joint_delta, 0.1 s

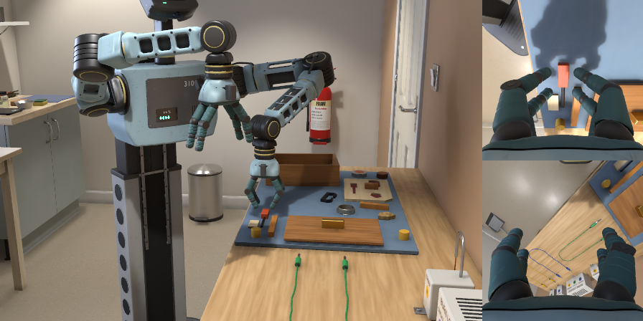R joints 119 23 -106 66 -65 97 131, 552 -142 1135, 0 0 -100, 0 100 0, 112, tips 19 -66 131, 19 66 131, -19 66 131, -19 -66 131. L joints 107 44 -126 128 -96 64 127, 348 145 876, 0 0 -100, 71 70 0, 31, tips 19 23 131, 19 -24 131, -19 -24 131, -19 24 131. Torso joints 700. Base. Camera 1532 -800 1393, -78 57 -25, 59 81 -1

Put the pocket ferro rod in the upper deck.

L493497496494493495500500t500501500i500500500m500500500r500500499 B500500500
